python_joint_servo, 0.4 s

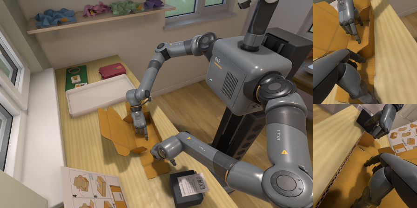R joints 46 57 -67 105 93 -46 -45, 497 -98 14, 0 1 -100, 4 100 1, 71, tips 17 -14 121, 29 104 124, 6 44 75, -13 40 66. L joints 60 69 -89 124 68 -40 17, 429 110 37, -24 10 -96, -51 83 22, 70, tips 17 13 122, 29 -104 124, 6 -44 75, -13 -40 67. Torso joints 680. Base. Camera 565 489 783, -19 -70 -69, -96 28 -2
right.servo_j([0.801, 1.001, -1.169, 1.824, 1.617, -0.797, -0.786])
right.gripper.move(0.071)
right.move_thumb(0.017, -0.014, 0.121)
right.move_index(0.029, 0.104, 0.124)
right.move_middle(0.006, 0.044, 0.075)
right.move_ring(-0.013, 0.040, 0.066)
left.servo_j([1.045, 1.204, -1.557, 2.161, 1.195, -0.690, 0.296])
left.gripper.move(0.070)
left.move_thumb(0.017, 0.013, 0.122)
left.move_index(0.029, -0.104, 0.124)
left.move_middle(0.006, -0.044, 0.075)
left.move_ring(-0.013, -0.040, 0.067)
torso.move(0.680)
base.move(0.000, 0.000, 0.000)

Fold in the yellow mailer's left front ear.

right.servo_j([0.795, 0.990, -1.181, 1.807, 1.607, -0.794, -0.791])
right.gripper.move(0.056)
right.move_thumb(0.018, -0.008, 0.122)
right.move_index(0.028, 0.090, 0.127)
right.move_ring(-0.013, 0.040, 0.067)
left.servo_j([1.007, 1.090, -1.521, 2.039, 1.441, -0.540, 0.162])
left.gripper.move(0.071)
left.move_index(0.029, -0.106, 0.123)
left.move_ring(-0.013, -0.040, 0.068)
torso.move(0.679)
base.move(0.000, 0.000, -0.001)
